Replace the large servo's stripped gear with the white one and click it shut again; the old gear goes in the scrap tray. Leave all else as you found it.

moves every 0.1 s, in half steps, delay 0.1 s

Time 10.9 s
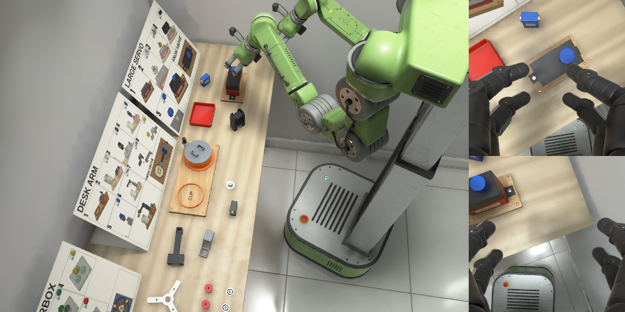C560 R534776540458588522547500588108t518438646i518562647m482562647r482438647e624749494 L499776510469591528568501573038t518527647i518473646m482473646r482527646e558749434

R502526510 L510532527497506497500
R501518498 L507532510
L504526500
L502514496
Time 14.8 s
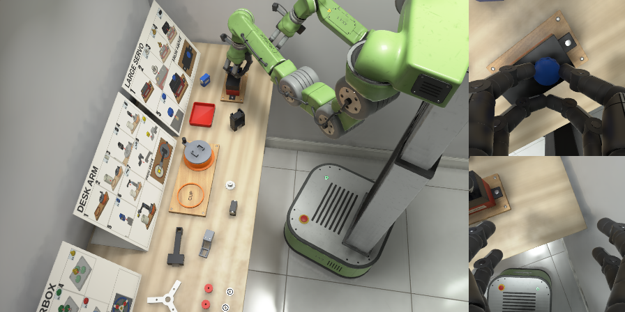C560 R534781544458588522547500588108t518438646i518562647m482562647r482438647e624751494 L498797520494600506571500570022t518519646i518481646m482495641r482505641e545741452

L502488496t500479491i500531485m500515492r500485492
L502490496t500485494i500522491m500506497r500494497
L501488498t500489497i500516495m500501500r500499500
L501482498
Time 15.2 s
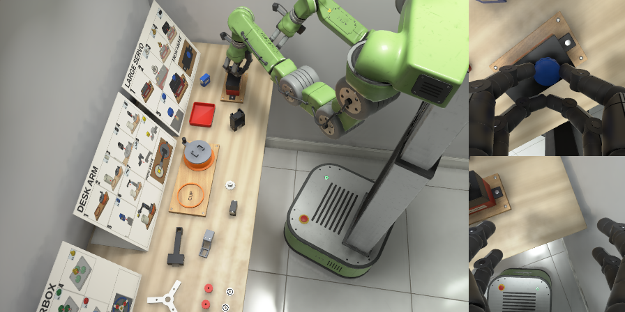C560 R534781544458588522547500588108t518438646i518562647m482562647r482438647e624751494 L498795520494600506571500570023t518519646i518481646m482494641r482505641e545740452

L501478498
hold
L501494498
hold
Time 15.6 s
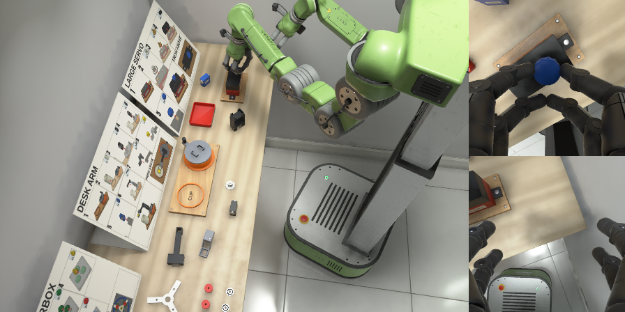C560 R534781544458588522547500588108t518438646i518562647m482562647r482438647e624751494 L498792520494600506571500570024t518520647i518480646m482493642r482506642e545739452

hold
L500480491500498500500t500489496i500516495m500501500r500499500
R500498496 L497462479502496501500
R485498484500496500500 L488468450503492503500t500488496i500517494m500503499r500497499
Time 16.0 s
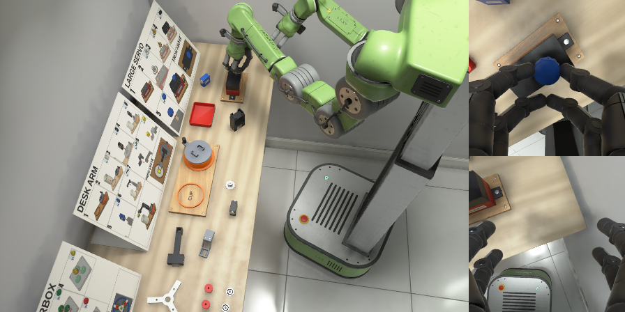C560 R534781544458588522547500588108t518438646i518562647m482562647r482438647e624751494 L498790519494600506571500570024t518520647i518480646m482493642r482506642e545739452

R469500472499490497500 L478486419501486507500t500486494i500520492m500506497r500494497
R452502460498486495500 L472496402501482507500t500484494i500523491m500509496r500492496
R438502452499484493500 L469498395501480507500t500482492i500525489m500510494r500490494
R430502446497480492500 L468498393500480509500t500481491i500528487m500513493r500487493
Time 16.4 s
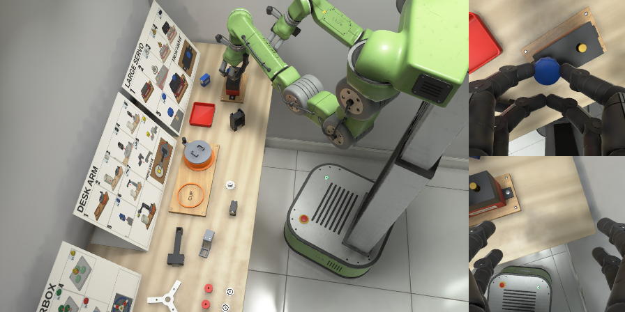C560 R528781539459589519542500591108t518438646i518562647m482562647r482438647e620750496 L494786505489599508564501577023t518519646i518480646m482494642r482506642e548742442

R427502444497478492500 L470496394500480509500t500479490i500531485m500515492r500485492
R427502443495480491500 L470496394500480509500t500478490i500532484m500515491r500484491
R431502444497480492500 L470496394500480509500t500478490i500533483m500517491r500483491
R437502451496482494500 L470496394500480509500i500534483
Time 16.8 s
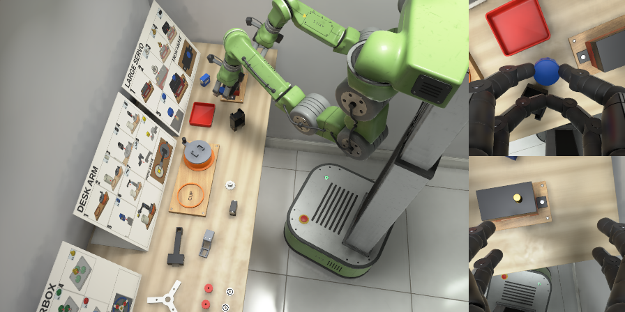C560 R512782528463592512528499596108t518438646i518562647m482562647r482438647e606747498 L486785483481598507552503585022t518518646i518480646m482495641r482505641e553746428

R445502457496484494500 L470496394500480509500
R460512468497488497500 L471498394498480508500i500533483
R474522479498492499500 L471496396500480509500
R487528490500496500500 L471496396500482509500
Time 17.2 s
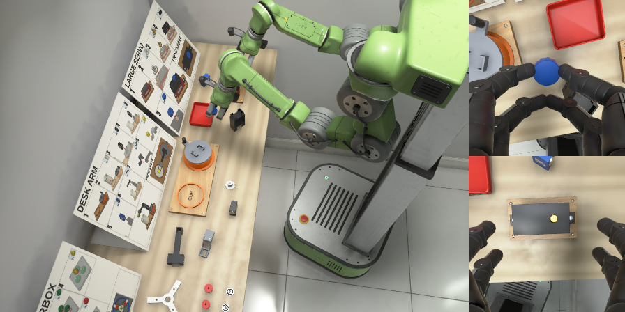C560 R500784518467594506517500599108t518438646i518562647m482562647r482438647e594744499 L479784460474597506539505592022t518519646i518480646m482495641r482505641e558749419

R497526497 L471496394500482509500
R503516499 L471496394500480509500
R504504500 L471496396500480509500
L471496396500480509500i500532484m500515491r500484491
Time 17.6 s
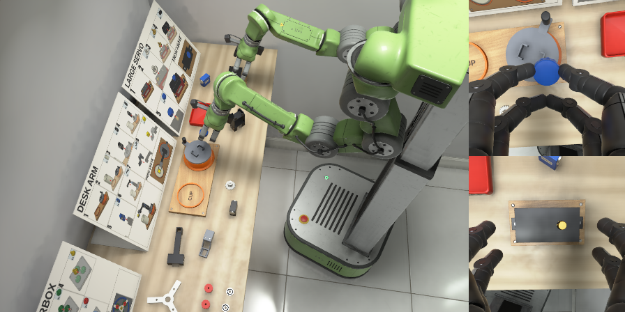C560 R498789517468594505516500599108t518438646i518562647m482562647r482438647e593746499 L473783438468595503526505597022t518519646i518480646m482495641r482505641e561751412

R502500501 L471496396500480509500
L471496396500480509500
L471494396500480509500
L470494398500480509500
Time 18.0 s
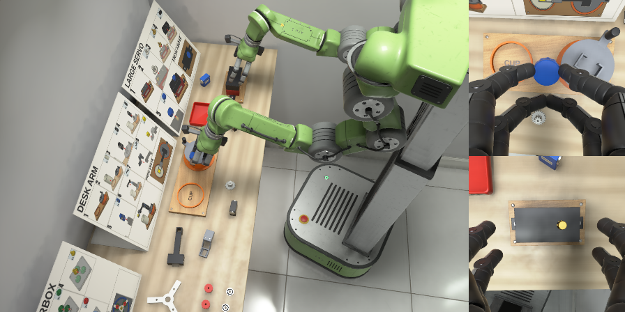C560 R499789517467594505515500599108t518438646i518562647m482562647r482438647e593746499 L465783412461592499509505599022t518518646i518480646m482495641r482505641e560753408

L472496399502480510500
L471494396501480512500
L471496396499480511500
L472496399500482509500
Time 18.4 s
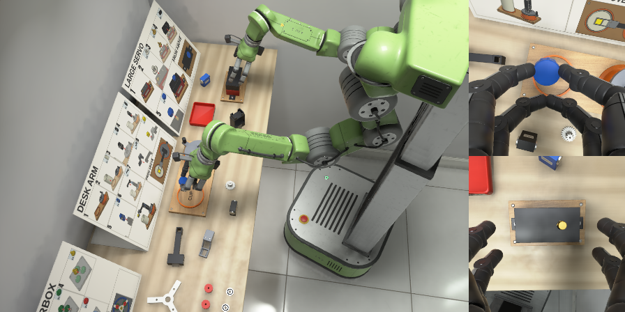C560 R498789517467594505515500599108t518438646i518562647m482562647r482438647e593746499 L458782393456590496496503600022t518518646i518480646m482495641r482505641e557754405

L472494403500482509500
L475494411500482509500
L479494422500484509500
L482496433501486507500
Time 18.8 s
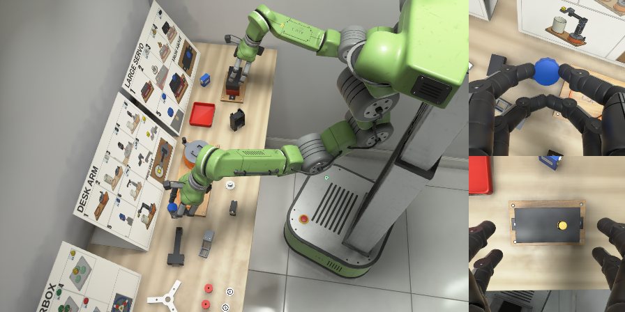C560 R498789517467594505515500599108t518438646i518562647m482562647r482438647e593746499 L452781372452587490483501599022t518518646i518480646m482495641r482505641e551753400

L486496443499488506500
L490496456500492504500
L491496467500494504500t500481492i500529486m500512493r500487493
L495496482t500488495i500520492m500504498r500496498
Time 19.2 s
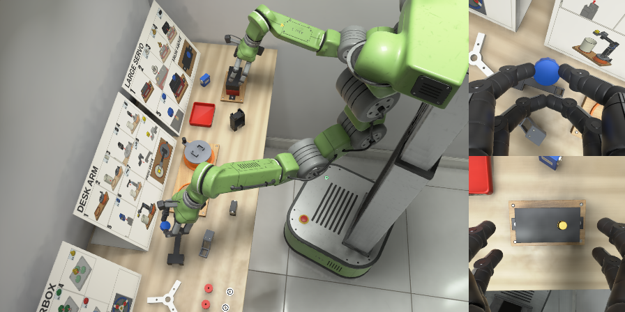C560 R498789517467594505515500599108t518438646i518562647m482562647r482438647e593746499 L448781359450585487475500597022t518518646i518480646m482495641r482505641e547753395

Lt500491497i500516494m500500501r500501500
Lm500501500r500499500
L504496502t500489496
Li500516494
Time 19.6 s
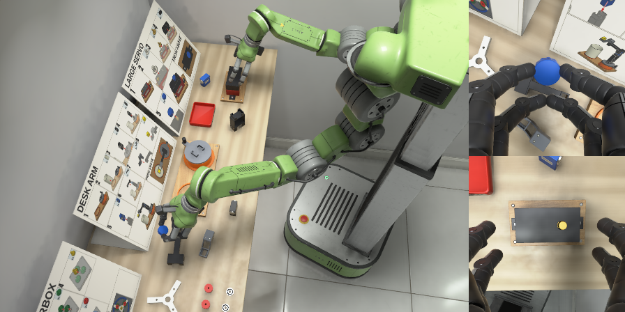C560 R498789517467594505515500599108t518438646i518562647m482562647r482438647e593746499 L447781357449585486473499596023t518520646i518481646m482493642r482507642e546752394

hold
R504498502
L504498502
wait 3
R495512502
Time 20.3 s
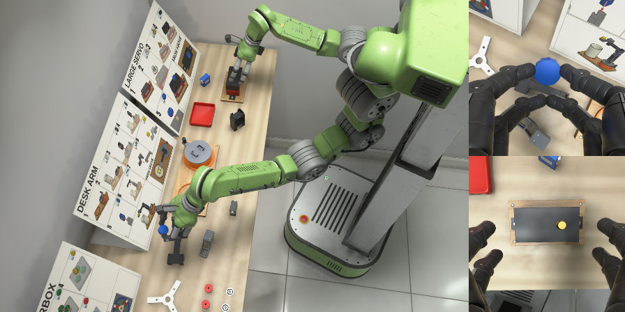C560 R499789517467594505516500599108t518438646i518562647m482562647r482438647e593746499 L447781357449585486473500596023t518520646i518481646m482493642r482507642e546753395

R488526503
R483536503
R485540504500502500500
R492538503
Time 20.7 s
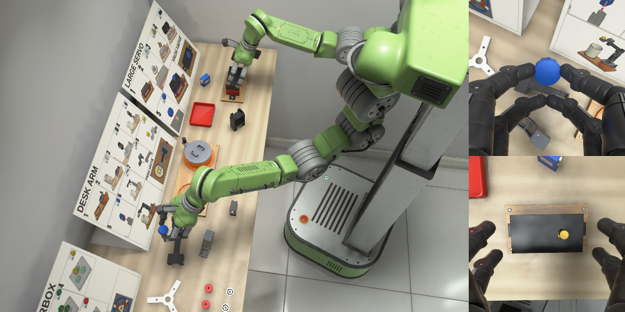C560 R495796517468595505516500599108t518438646i518562647m482562647r482438647e591747499 L447781357449585486473500596023t518520646i518481646m482493642r482507642e546753394

R499532502
R503526499499500502500 L504496502
R503518499
R504510502
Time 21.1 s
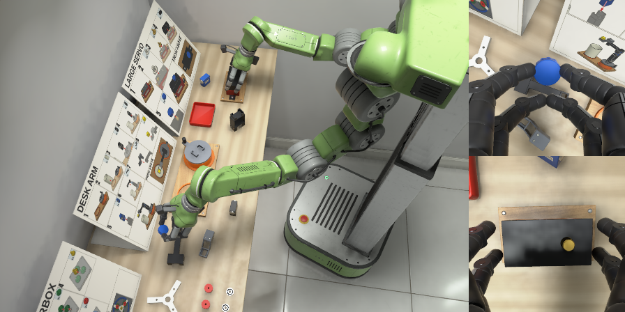C560 R494802517468595505516500599108t518438646i518562647m482562647r482438647e590749499 L447781357449585486473500596023t518520646i518481646m482493642r482507642e546753395

hold
hold
Rt500505500i500497500m500497500r500503500
Rt500510500i500492500m500492500r500508500
Rt500513500i500488500m500488500r500512500
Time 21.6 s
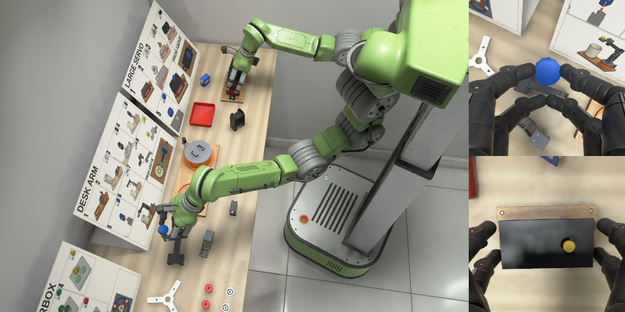C560 R495803518468594505516500599104t518440646i518560647m482560647r482440647e591750499 L447781357449585486473500596023t518520646i518481646m482493642r482507642e546753395

Rt500501501i500496501m500496501r500504501
Rt500507501i500486501m500486501r500514501
Rt500519500i500471499m500471499r500529499
Rt500527499i500461496m500461496r500539496
